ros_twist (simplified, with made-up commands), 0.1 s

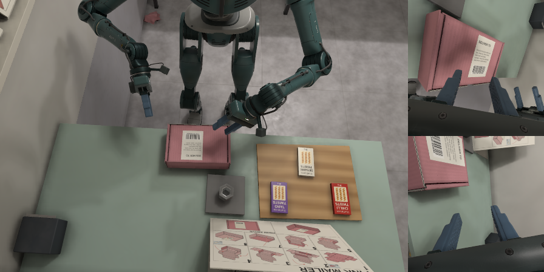R 484 -228 172, 86 23 -46, 44 12 89, 50. L 520 24 159, 23 -65 -73, 4 -74 67, 47. Base. Camera 920 -17 1063, -38 -2 -93, -6 100 0

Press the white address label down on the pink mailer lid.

right_twist: {linear: {x: 0.000, y: 0.000, z: 0.000}, angular: {x: 0.00, y: 0.00, z: 0.00}}
right_gripper: {position: 0.050}
left_twist: {linear: {x: 0.001, y: 0.193, z: 0.092}, angular: {x: -0.28, y: -0.04, z: 0.21}}
left_gripper: {position: 0.050}
cmd_vel: {linear: {x: 0.000, y: 0.000}, angular: {z: 0.00}}
